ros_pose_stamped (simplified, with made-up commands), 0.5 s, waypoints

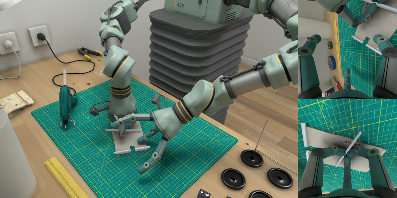R 534 114 7, 0 0 -100, -67 -74 0, 3, tips 0 -13 132, 7 4 133, -7 4 133. L 583 229 64, 70 -43 -58, -71 -41 -57, 139, tips 0 77 146, 67 -39 146, -67 -39 147. Camera 865 587 539, -56 -59 -58, -73 68 1
right_pose: {position: {x: 0.5340, y: 0.1143, z: 0.0074}, orientation: {x: -0.933, y: 0.359, z: -0.001, w: 0.001}}
right_gripper: {position: 0.0035}
right_thumb: {thumb_x: 0.0000, thumb_y: -0.0131, thumb_z: 0.1324}
right_index: {index_x: 0.0067, index_y: 0.0045, index_z: 0.1326}
right_middle: {middle_x: -0.0070, middle_y: 0.0042, middle_z: 0.1327}
left_pose: {position: {x: 0.5833, y: 0.2294, z: 0.0643}, orientation: {x: -0.702, y: 0.543, z: -0.458, w: 0.052}}
left_gripper: {position: 0.1393}
left_thumb: {thumb_x: 0.0000, thumb_y: 0.0774, thumb_z: 0.1465}
left_index: {index_x: 0.0675, index_y: -0.0389, index_z: 0.1463}
left_middle: {middle_x: -0.0672, middle_y: -0.0387, middle_z: 0.1467}

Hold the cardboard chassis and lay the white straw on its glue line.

right_pose: {position: {x: 0.5316, y: 0.1122, z: 0.0149}, orientation: {x: -0.934, y: 0.358, z: -0.001, w: -0.002}}
right_gripper: {position: 0.0000}
right_thumb: {thumb_x: 0.0000, thumb_y: -0.0088, thumb_z: 0.1300}
right_index: {index_x: 0.0030, index_y: 0.0015, index_z: 0.1297}
right_middle: {middle_x: -0.0025, middle_y: 0.0018, middle_z: 0.1287}
left_pose: {position: {x: 0.5823, y: 0.2296, z: 0.0609}, orientation: {x: -0.697, y: 0.546, z: -0.461, w: 0.053}}
left_gripper: {position: 0.1417}
left_thumb: {thumb_x: 0.0000, thumb_y: 0.0841, thumb_z: 0.1441}
left_index: {index_x: 0.0678, index_y: -0.0392, index_z: 0.1461}
left_middle: {middle_x: -0.0678, middle_y: -0.0394, middle_z: 0.1462}
